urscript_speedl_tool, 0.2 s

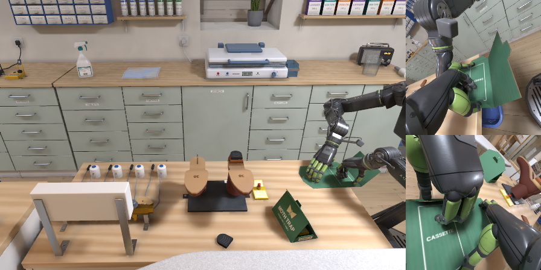R 545 793 1028, -2 100 -1, -69 -2 -72, 96, tips 15 -37 106, 21 130 107, 4 130 108, -13 130 105, -31 125 83. L 631 765 965, -2 100 4, 42 5 -91, 34, tips 15 -22 125, 21 -71 125, 4 -71 125, -13 -71 122, -27 -73 109. Base. Camera 789, 0 49 87, 100 0 0

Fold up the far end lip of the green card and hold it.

speedl(in_tool([0.002, 0.000, -0.001, 0.00, 0.00, 0.00]), a=5) # right
rq_move(0) # right
set_thumb([0.000, 0.000, 0.000]) # right
set_index([0.000, 0.000, 0.000]) # right
set_middle([0.000, 0.000, 0.000]) # right
set_ring([0.000, 0.000, 0.000]) # right
set_little([0.000, 0.000, 0.000]) # right
speedl(in_tool([0.012, -0.017, 0.013, 0.33, 0.03, 0.22]), a=5) # left
rq_move(205) # left
set_thumb([0.000, 0.000, 0.000]) # left
set_index([0.000, 0.000, 0.000]) # left
set_middle([0.000, 0.000, 0.000]) # left
set_ring([0.000, 0.000, 0.000]) # left
set_little([0.000, 0.000, 0.000]) # left
set_base([0.000, 0.000, 0.00])
